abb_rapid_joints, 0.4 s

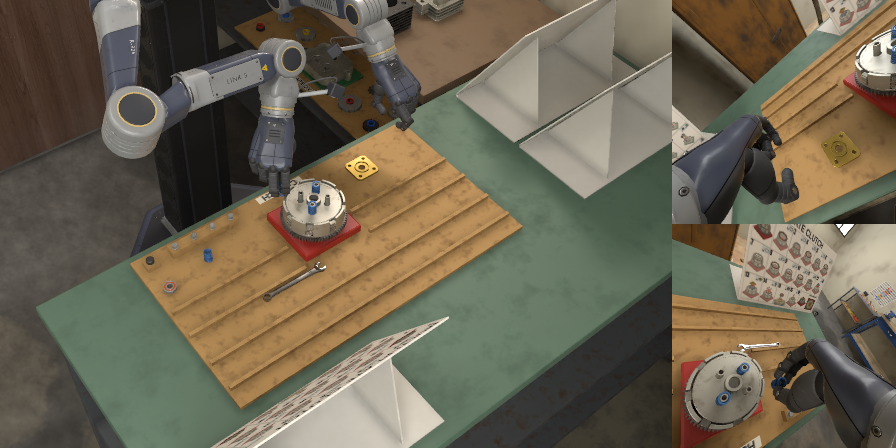R joints 19 69 -102 105 39 -110 130, 418 -88 141, 0 0 -100, 72 -69 0, 8, tips 15 34 124, 24 57 125, 6 57 125, -10 43 56, -22 42 51. L joints -21 -18 23 125 6 -69 2, 375 218 102, 3 0 -100, -100 0 -3, 23, tips 16 -20 106, 17 -73 107, 6 -43 73, -10 -40 66, -21 -39 59. Torso joints 633. Base. Camera 1306 -699 1303, -49 42 -76, 61 79 3
T_ROB_R: MoveAbsJ [18.8,68.6,-101.8,105.0,38.5,-110.0,129.6], vmax, fine, tool0;
T_ROB_R: g_MoveTo 7.6;
T_ROB_R: Set_thumb [14.8,34.1,124.0];
T_ROB_R: Set_index [23.8,56.5,125.1];
T_ROB_R: Set_middle [5.7,56.8,125.0];
T_ROB_R: Set_ring [-10.0,43.0,55.8];
T_ROB_R: Set_little [-22.0,42.2,50.6];
T_ROB_L: MoveAbsJ [-21.2,-17.9,23.1,124.9,6.1,-69.4,1.6], vmax, fine, tool0;
T_ROB_L: g_MoveTo 22.8;
T_ROB_L: Set_thumb [16.1,-20.5,106.0];
T_ROB_L: Set_index [16.5,-73.2,107.1];
T_ROB_L: Set_middle [6.1,-43.4,73.2];
T_ROB_L: Set_ring [-10.0,-40.2,65.8];
T_ROB_L: Set_little [-21.1,-38.8,59.3];
Set_torso [632.5];
Set_base [0.0,0.0,0.0];

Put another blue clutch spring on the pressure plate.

T_ROB_R: MoveAbsJ [9.5,72.8,-102.9,97.7,45.4,-106.9,135.3], vmax, fine, tool0;
T_ROB_R: g_MoveTo 0.0;
T_ROB_R: Set_thumb [16.5,45.6,119.9];
T_ROB_R: Set_index [22.9,49.9,122.9];
T_ROB_R: Set_middle [6.2,51.5,123.0];
T_ROB_R: Set_ring [-10.3,42.4,56.1];
T_ROB_R: Set_little [-21.5,41.8,50.9];
T_ROB_L: MoveAbsJ [-21.2,-17.9,23.1,125.1,6.2,-69.6,1.6], vmax, fine, tool0;
T_ROB_L: g_MoveTo 22.7;
T_ROB_L: Set_thumb [17.1,-20.3,106.0];
T_ROB_L: Set_index [16.7,-73.0,107.2];
T_ROB_L: Set_middle [6.1,-43.4,74.3];
T_ROB_L: Set_ring [-9.6,-40.2,65.9];
T_ROB_L: Set_little [-20.5,-38.9,59.6];
